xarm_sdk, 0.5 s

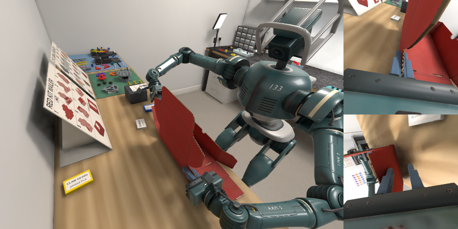R 494 -241 70, 16 80 -58, -1 -59 -81, 33. L 555 90 42, -1 -96 -26, -100 1 1, 2. Base. Camera 798 346 535, -43 -68 -59, -86 50 5
right.set_servo_cartesian([494.0, -241.4, 70.4, -125.7, -4.7, -7.7])
right.set_gripper_position(257)
left.set_servo_cartesian([555.5, 90.2, 42.0, 176.9, -74.7, -87.5])
left.set_gripper_position(19)
base.move(0.0, 0.0, 0.0)

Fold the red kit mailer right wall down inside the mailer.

right.set_servo_cartesian([503.9, -161.2, 74.0, -131.1, -6.9, -8.9])
right.set_gripper_position(326)
left.set_servo_cartesian([554.7, 83.7, 37.6, 178.5, -70.5, -89.5])
left.set_gripper_position(0)
